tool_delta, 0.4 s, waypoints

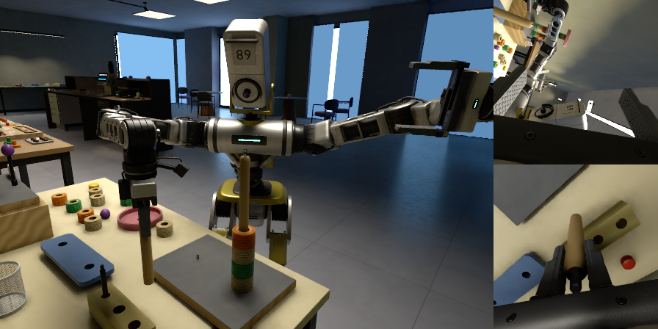R -216 323 595, 0 100 -1, 39 -1 -92, 22. L 316 34 597, -99 -2 11, 0 -99 -14, 110. Base. Camera 533, 1 28 96, 100 -2 0

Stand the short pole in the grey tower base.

R620429513501500463478 L500500500 B500500500
